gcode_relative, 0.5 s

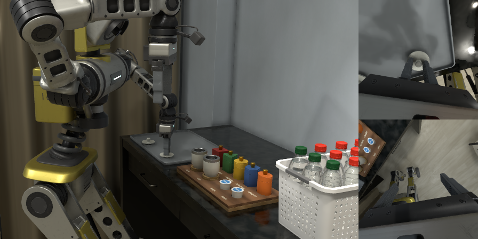R 304 -265 391, 0 0 -100, 0 -100 0, 110. L 203 398 30, 0 0 -100, 0 -100 0, 26. Base. Camera 485 -1259 576, -14 96 -24, 99 14 2

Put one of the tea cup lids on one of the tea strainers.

T2 G91 G1 X-0.3 Y0.3 Z-0.2 A0.0 B0.0 C0.0 S11.2
